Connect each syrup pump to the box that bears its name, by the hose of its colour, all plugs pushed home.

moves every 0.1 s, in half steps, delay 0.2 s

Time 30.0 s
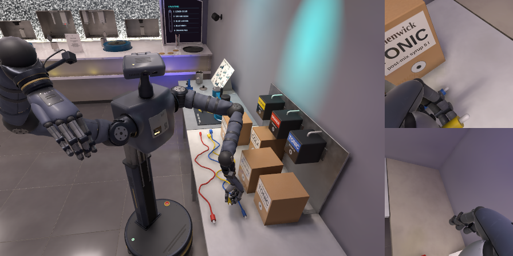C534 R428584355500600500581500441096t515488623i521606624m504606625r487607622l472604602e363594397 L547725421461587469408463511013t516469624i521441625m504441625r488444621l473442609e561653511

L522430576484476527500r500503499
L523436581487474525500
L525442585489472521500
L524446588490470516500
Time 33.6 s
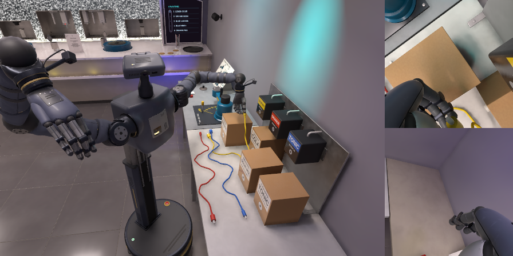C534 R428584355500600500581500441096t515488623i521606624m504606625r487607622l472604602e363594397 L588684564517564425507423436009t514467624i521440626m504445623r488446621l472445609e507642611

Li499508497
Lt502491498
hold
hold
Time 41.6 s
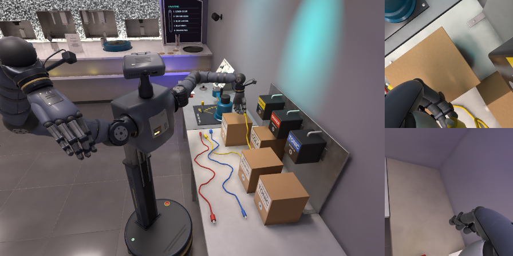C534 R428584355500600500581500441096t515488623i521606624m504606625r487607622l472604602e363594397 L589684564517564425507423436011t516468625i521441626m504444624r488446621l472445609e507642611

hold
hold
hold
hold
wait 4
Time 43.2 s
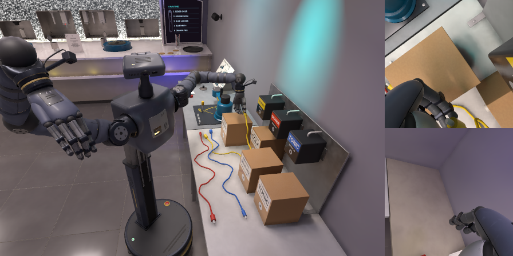C534 R428584355500600500581500441096t515488623i521606624m504606625r487607622l472604602e363594397 L589684564517564425507423436011t516468625i521441626m504444624r488446621l472445609e507642611

hold
hold
hold
hold
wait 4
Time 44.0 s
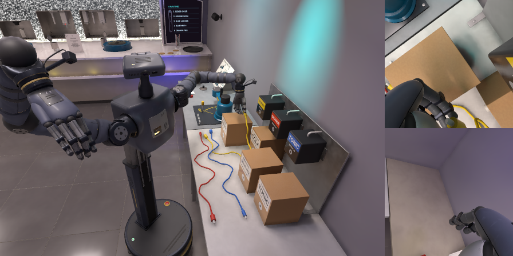C534 R428584355500600500581500441096t515488623i521606624m504606625r487607622l472604602e363594397 L589684564517564425507423436011t516468625i521441626m504444624r488446621l472445609e507642611

hold
hold
hold
hold
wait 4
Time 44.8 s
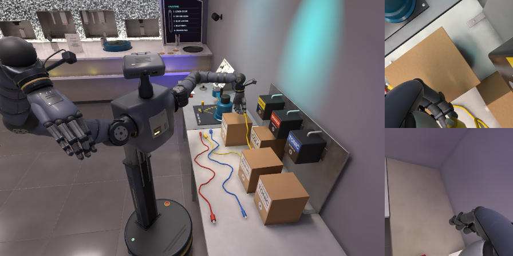C534 R428584355500600500581500441096t515488623i521606624m504606625r487607622l472604602e363594397 L589684564517564425507423436011t516468625i521441626m504444624r488446621l472445609e507642611

hold
hold
hold
hold
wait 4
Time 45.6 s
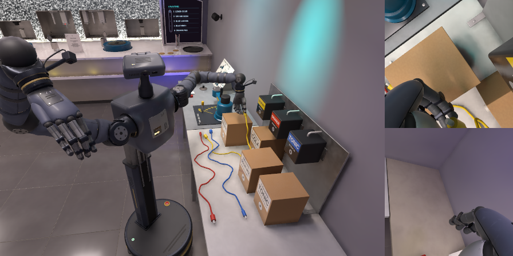C534 R428584355500600500581500441096t515488623i521606624m504606625r487607622l472604602e363594397 L589684564517564425507423436011t516468625i521441626m504444624r488446621l472445609e507642611

hold
hold
hold
hold
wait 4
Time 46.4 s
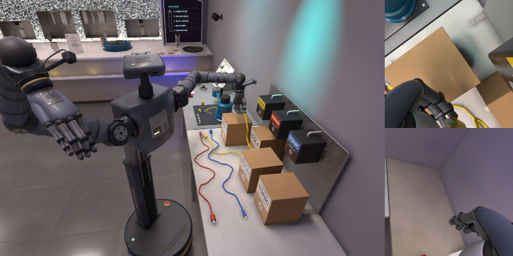C534 R428584355500600500581500441096t515488623i521606624m504606625r487607622l472604602e363594397 L589684564517564425507423436011t516468625i521441626m504444624r488446621l472445609e507642611

hold
hold
hold
hold
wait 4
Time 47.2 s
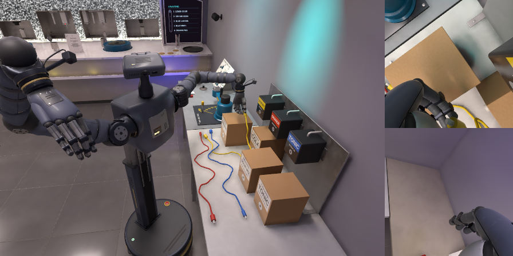C534 R428584355500600500581500441096t515488623i521606624m504606625r487607622l472604602e363594397 L589684564517564425507423436011t516468625i521441626m504444624r488446621l472445609e507642611

hold
hold
hold
hold
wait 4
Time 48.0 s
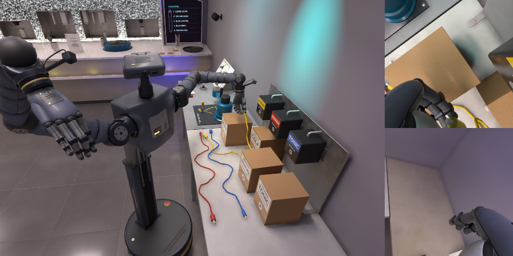C534 R428584355500600500581500441096t515488623i521606624m504606625r487607622l472604602e363594397 L589684564517564425507423436011t516468625i521441626m504444624r488446621l472445609e507642611

hold
hold
hold
hold
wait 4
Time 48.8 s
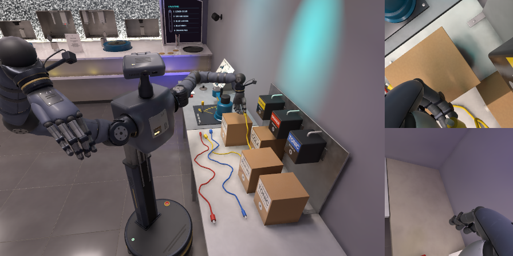C534 R428584355500600500581500441096t515488623i521606624m504606625r487607622l472604602e363594397 L589684564517564425507423436011t516468625i521441626m504444624r488446621l472445609e507642611

hold
hold
hold
hold
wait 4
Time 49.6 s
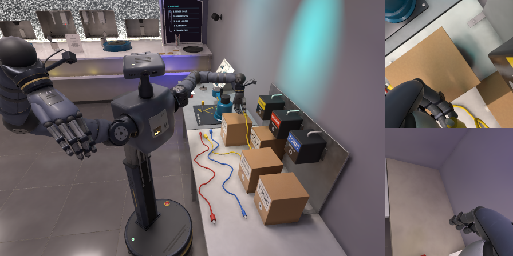C534 R428584355500600500581500441096t515488623i521606624m504606625r487607622l472604602e363594397 L589684564517564425507423436011t516468625i521441626m504444624r488446621l472445609e507642611

hold
hold
hold
hold
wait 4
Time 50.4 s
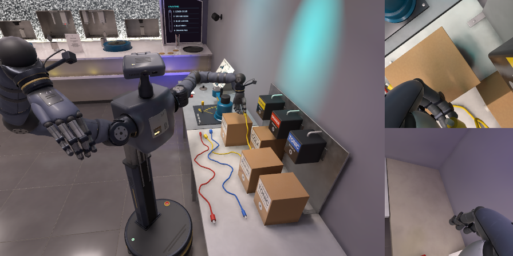C534 R428584355500600500581500441096t515488623i521606624m504606625r487607622l472604602e363594397 L589684564517564425507423436011t516468625i521441626m504444624r488446621l472445609e507642611

hold
hold
hold
hold
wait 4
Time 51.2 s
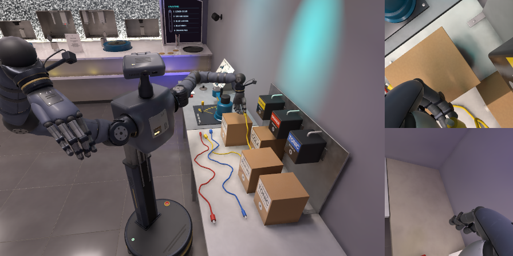C534 R428584355500600500581500441096t515488623i521606624m504606625r487607622l472604602e363594397 L589684564517564425507423436011t516468625i521441626m504444624r488446621l472445609e507642611

hold
hold
hold
hold
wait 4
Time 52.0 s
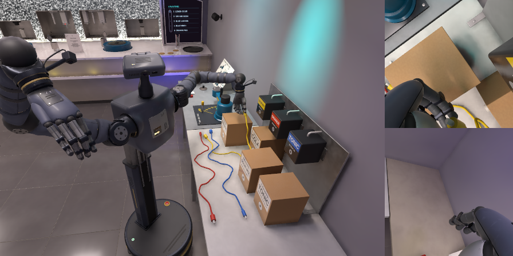C534 R428584355500600500581500441096t515488623i521606624m504606625r487607622l472604602e363594397 L589684564517564425507423436011t516468625i521441626m504444624r488446621l472445609e507642611

hold
hold
hold
hold
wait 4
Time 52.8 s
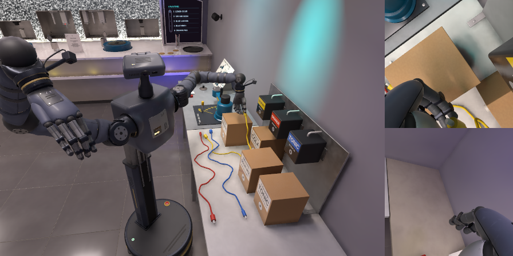C534 R428584355500600500581500441096t515488623i521606624m504606625r487607622l472604602e363594397 L589684564517564425507423436011t516468625i521441626m504444624r488446621l472445609e507642611

hold
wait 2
L492498491501504501500
L481496479503508503500
L472496466504512504500
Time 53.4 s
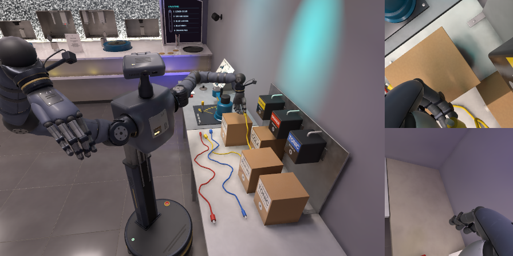C534 R428584355500600500581500441096t515488623i521606624m504606625r487607622l472604602e363594397 L588684564516564425507423436011t516468625i521441626m504444624r488446621l472445609e507642611

L466498453507518505500
L459500432508524506500
L454502415511528506500
L455504407512530508500e551500482
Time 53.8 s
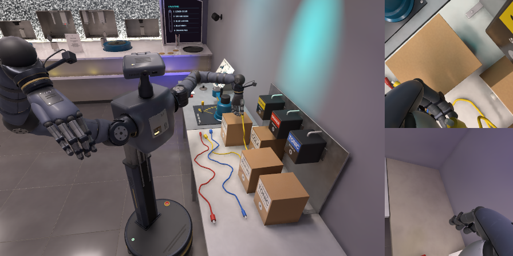C534 R428584355500600500581500441096t515488623i521606624m504606625r487607622l472604602e363594397 L582684555506568427502426432011t516468625i521441626m504444624r488446621l472445609e508641611

L461508404511530506500e561504473
L465512403512530505500i499509497
L466514402514530504500t502490497i499510497
L469516399514530504500t502491497i499509497
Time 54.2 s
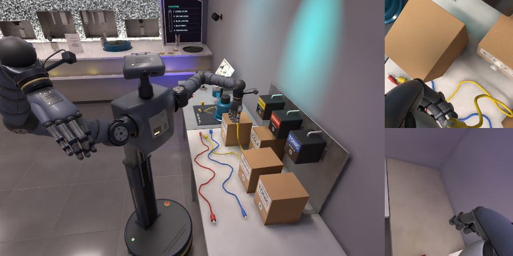C534 R428584355500600500581500441096t515488623i521606624m504606625r487607622l472604602e364594397 L572685535487574434490433427011t516469625i521441626m504444624r488446621l472445609e518640607

L471518398514530504500t502489497
L472520396514530504500t502487496i500510496m500501500
L474520398513530502500t502484495i500511496e586502410
L475522399514530501500t502482494i500512495m500502499r500501500e581500399
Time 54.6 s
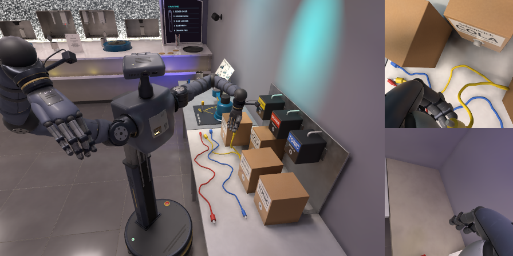C534 R428584355500600500581500441096t515488623i521606624m504606625r487607622l472604602e364594397 L564689513472580447475441424011t516469625i521441626m504444624r488446621l472445609e536640594

L476522398514532498500t502481494i499513495e573500390
L478524397514532498500t502479493i499515494m500502499
L478528397514532498500t503480493r500501499
L478530397513532497500i498516494r500501499l500501500
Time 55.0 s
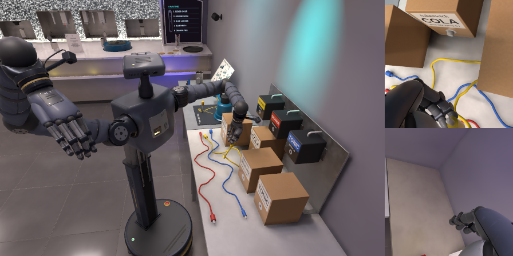C534 R428584355500600500581500441096t515488623i521606624m504606625r487607622l472604602e363594397 L559694492461585465457449426009t516467624i522441625m504446623r488447621l472445609e554641572

L478532399514532495500e528504366
L478532399513532494500t503483495e517488365
L481534400515534492500t504481494e504488366
L482536401513534491500e491496363
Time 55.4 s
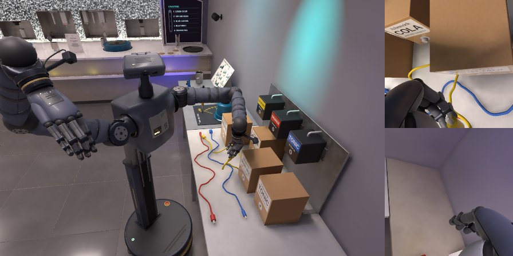C534 R428584355500600500581500441096t515488623i521606624m504606625r487607622l472604602e363594397 L554701470457589485438459433008t515467624i520440626m504447623r488448620l472446609e564643544

L482540401513536491500e478490370
L483542405512536489500e471494376
L483544408511534488500e459506381
L483548411509534486500e452520388
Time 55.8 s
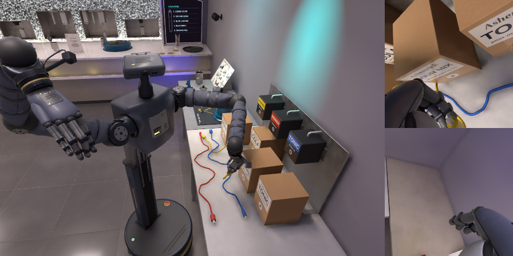C534 R428584355500600500581500441096t515488623i521606624m504606625r487607622l472604602e363594397 L550710449461592506420470448008t516467624i520440626m504447623r488448620l472446609e562640514

L484552415511536485500
L485558420511536485500
L486564421508534485500e437560422
L488572426505534485500e434582438
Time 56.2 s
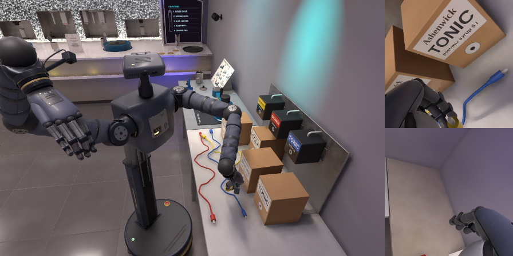C534 R428584355500600500581500441096t515488623i521606624m504606625r487607622l472604602e363594397 L548721430475594524406483469008t515466624i520440626m504447623r488448620l472446609e552644489

L490580437505532485500e432590453
L491576457504524486500e439582471
L494566476501516489500t503482494i500518493m500501500e454570487
L498550489499508493500e468552497
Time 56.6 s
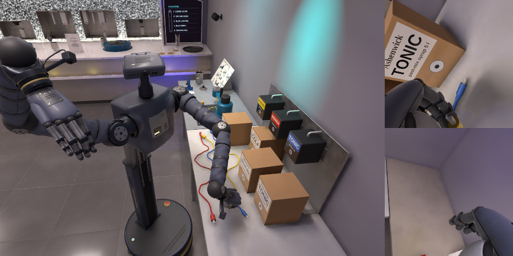C534 R428584355500600500581500441096t515488623i521606624m504606625r487607622l472604602e363594397 L546736416492594534400494492008t516466624i520440626m504447623r488448620l472446609e537659474

L500538497498504494500e480542504
L501528501t501485495i499517494m500500501r500499501
L501520501t501487496i498516494m500499501
L501512501t501488496i498515494m500498501
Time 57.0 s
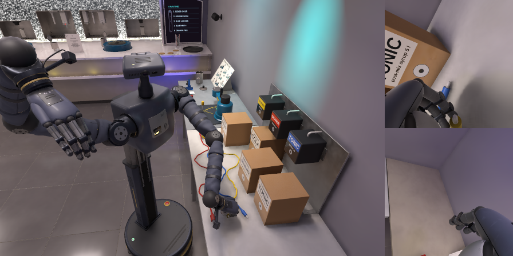C534 R428584355500600500581500441096t515488623i521606624m504606625r487607622l472604602e363594397 L545746413499594535400499498007t516466624i522440626m504448623r488448620l472446609e529671472

Lt500493498i500502500m501500500l500501500
Lt501491497i500503500m500501500r500501500
Lt499501502i501499502m500502501r499503500
Lt500502502i500502501
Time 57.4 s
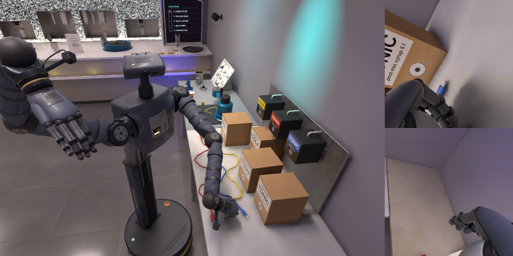C534 R428584355500600500581500441096t515488623i521606624m504606625r487607622l472604602e363594397 L545748413499594534400500498000t515458622i521448624m504447624r488447621l472447609e528673472

Lt500501502m500502501
Lt500507501i500490501m500491501r500492500l500492500
L500500503494504500500t500515500i501482500m500482501r500481500l501486500
L497498505490510501500t500519500i500481500m500484500r500482501l500481500e529512530
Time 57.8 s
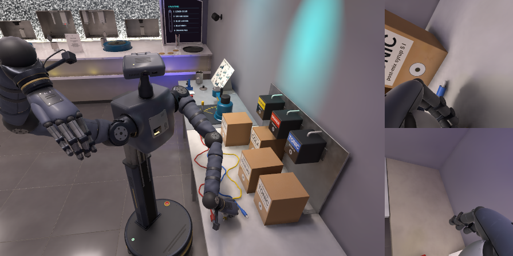C534 R428584355500600500581500441096t515488623i521606624m504606625r487607622l472604602e363594397 L545748413499594534400500498000t515461624i521448626m504449625r487449621l472447609e528673472

L498498510484514500500i500486500m500487500r501489500l500488500
L496498511480516502500m500492500r500492500l500490500e542520554
L498496510480518502500i500497500l500494500e539522556
L498496510480518502500
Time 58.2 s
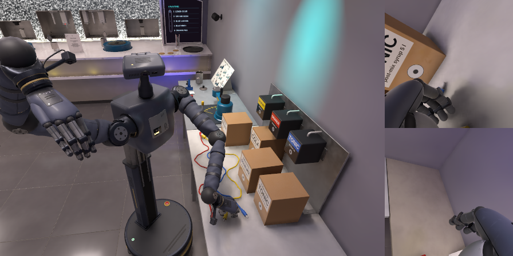C534 R428584355500600500581500441096t515488623i521606624m504606625r487607622l472604602e363594397 L545748414502597525400500506034t515478625i521428626m504430625r488431622l472429609e533675478

L498496510480518504500r500498500
L496496511480518504500
L496498511480518504500
L496498511481518506500
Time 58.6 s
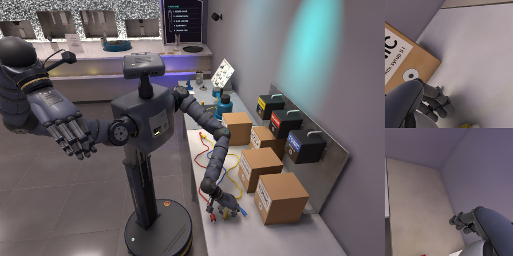C534 R428584355500600500581500441096t515488623i521606624m504606625r487607622l472604602e363594397 L544747415502599510402500520039t515480625i521427626m504426626r487426622l472424609e542678489

L498498510481516506500
L499498508481516506500
L499498508484514506500
L498498507488510505500
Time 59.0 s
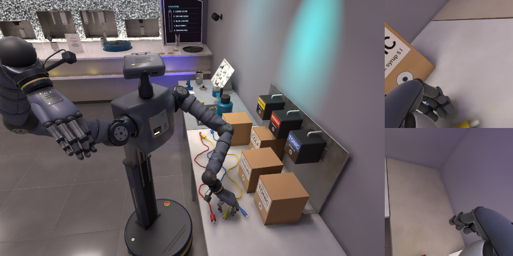C534 R428584355500600500581500441096t515488623i521606624m504606625r487607622l472604602e363594397 L544746417499600495405500533039t515480625i521427626m504426626r487426622l472424609e548678500

L500498503494506502500
hold
hold
L499508496501498501500t500497500i500503500m500502500r500502500l500501500
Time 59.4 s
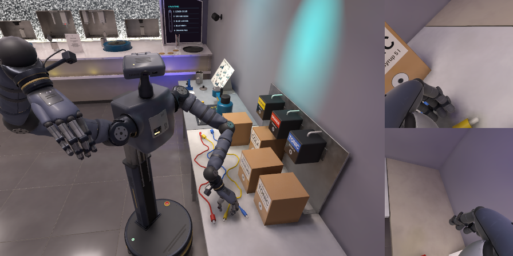C534 R428584355500600500581500441096t515488623i521606624m504606625r487607622l472604602e363594397 L543746418496599489408500539039t515480625i521426626m504426626r487426622l472424609e551679507

L496518493501496501500t500494500i500507500m500506500r500505500l500505500
L496526496
L497530497t500498500i500502500m500501500r500505500l500506500
L499526499t500493499i500504499m500502499l500503500e492508494
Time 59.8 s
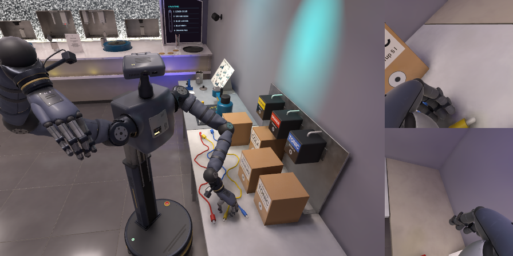C534 R428584355500600500581500441096t515488623i521606624m504606625r487607622l472604602e363594397 L543749417495599489407499538031t515476625i521431626m504430626r487429622l472426609e550680506

L500520500t500498500i500501500m500502500e495504494
L500514500t500499500e497504497
L499514501i500499500e496506498
hold
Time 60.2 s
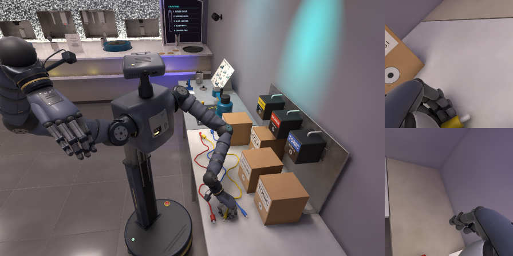C534 R428584355500600500581500441096t515488623i521606624m504606625r487607622l472604602e363594397 L543753416496599489407500537023t515472624i521434626m504433625r487432622l472430609e548682504

L497512503500498503500
hold
Lm500499502
Lt500496500i500504500m500502501r500504500l500505500
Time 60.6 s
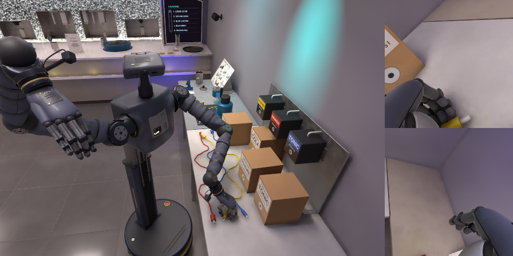C534 R428584355500600500581500441096t515488623i521606624m504606625r487607622l472604602e363594397 L543753416496599488407501537024t515473624i521434625m504434624r487432622l472430609e548682504

Lt500495500i500505500m500503501r500505500
Li500505500r500505500l500506500
Lt500495500i500505500m500503501r500505500l500506500
Lt500495500i500505500m500503501r500505500l500506500
Lt500499500i500501500m500503501r500505500l501506500
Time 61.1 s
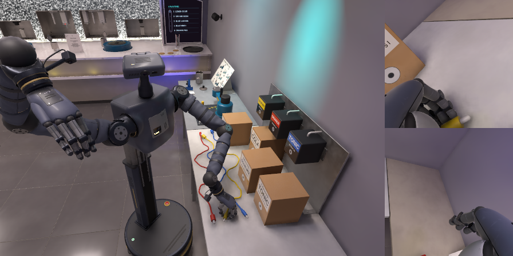C534 R428584355500600500581500441096t515488623i521606624m504606625r487607622l472604602e363594397 L543753416496599488407501537018t515470625i521438625m504436624r487437622l472435609e548682504

L497514503m500504501r500505500l501506500
Lt501493498i500505499m500499500l500502500
Lt502484495i499509497m500500499r500501499
Lt503476492i499512496m500502499r500502499
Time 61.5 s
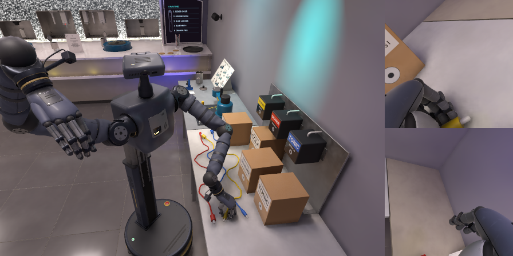C534 R428584355500600500581500441096t515488623i521606624m504606625r487607622l472604602e363594397 L543753416496599488407501537016t514470625i521439626m504439625r487442622l473443610e548682504

L497512503501500501500t503476491i499513495m500504499r501503499
Lt503477492r501503499
L500508503t502478492
hold
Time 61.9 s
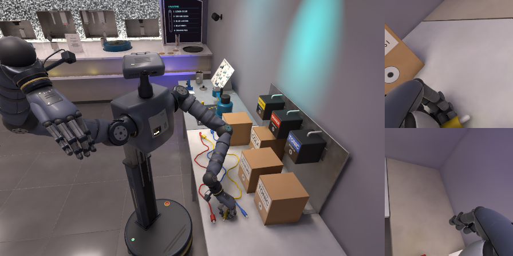C534 R428584355500600500581500441096t515488623i521606624m504606625r487607622l472604602e363594397 L543753416496599488407500537013t515467624i521440626m504439624r487442622l472443609e548682504

L499506501
L499504501
hold
L500502503
hold
L499500501
hold
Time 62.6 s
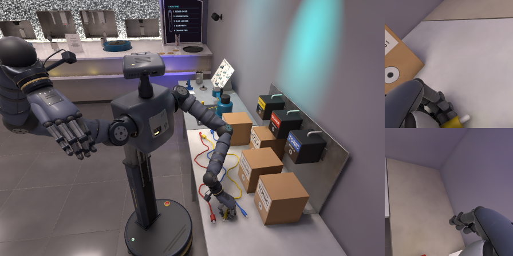C534 R428584355500600500581500441096t515488623i521606624m504606625r487607622l472604602e363594397 L543753416495599489407500537013t515467624i521440626m504439624r488442622l472443609e548682504

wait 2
L500496500500500503500
L501490501502500506500
L503482503505500512500
L503476503505500517500
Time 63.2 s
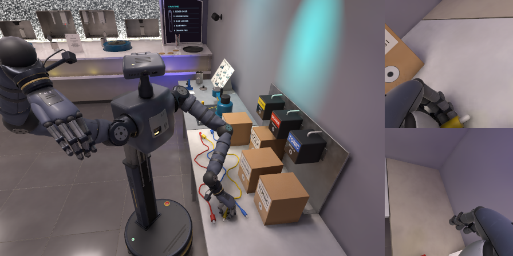C534 R428584355500600500581500441096t515488623i521606624m504606625r487607622l472604602e363594397 L543753416494599489407498537013t515467624i521440626m504439624r488442622l472443609e548682505

L501468504504500523500
L501460507505500530500
L501450513506498540500e524470521
L503444519506496546500e525468528
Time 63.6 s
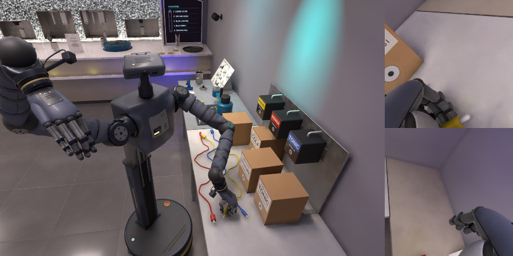C534 R428584355500600500581500441096t515488623i521606624m504606625r487607622l472604602e363594397 L542747417479598493408483537013t515467624i521440626m504439624r488442622l472443609e550679506

L501440523504494550500
L501440528503494551500
L501442534500494551500
L502442538497492551500
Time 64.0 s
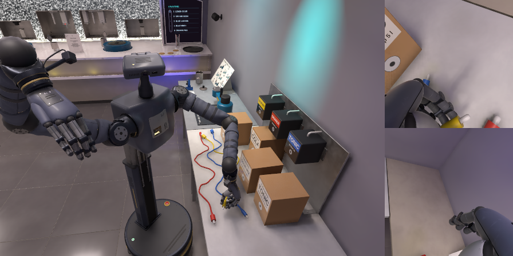C534 R428584355500600500581500441096t515488623i521606624m504606625r487607622l472604602e363594397 L541734422448585494419452533013t515467624i521440626m504439624r488442622l472443609e555673512

L503442546497490551500
L505440551494490551500
L506438561491486548500
L508438570489482545500
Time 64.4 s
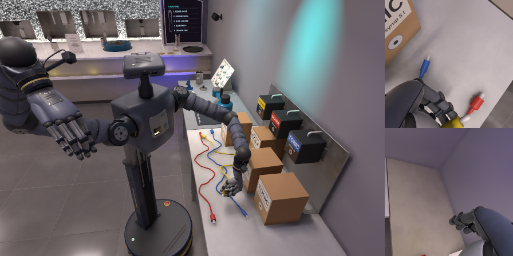C534 R428584355500600500581500441096t515488623i521606624m504606625r487607622l472604602e363594397 L540720430421560488440426530013t515467624i521440626m504439624r488442622l472443609e558672523

L512438580486478542500e495494606
L514440589486474536500
L517444595487470530500
L520448598488468526500
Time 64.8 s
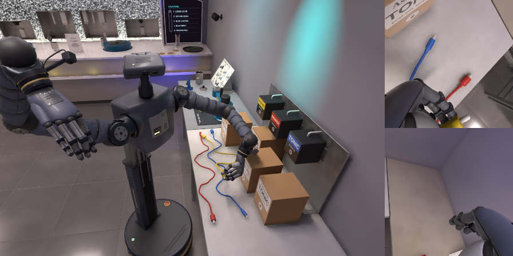C534 R428584355500600500581500441096t515488623i521606624m504606625r487607622l472604602e363594397 L542706445409530470461413531013t515467624i521440626m504439624r488442622l472443609e557672543

L522450601490466519500
L522454601492464515500
L524460602493464514500
L526464602494462511500
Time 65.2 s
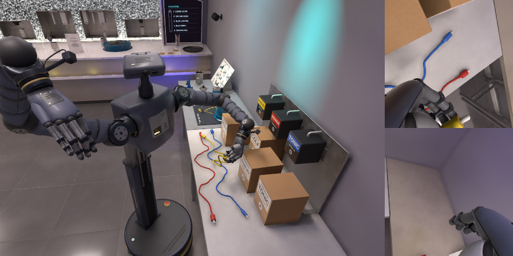C534 R428584355500600500581500441096t515488623i521606624m504606625r487607622l472604602e363594397 L547693465417512446468410529013t515467624i521440626m504439624r488442622l472443609e550666571

L526466602497460508500
L528470604499460508500t503478492m500505498
L531474604499460508500e425380551
L533476604499460508500e423400536
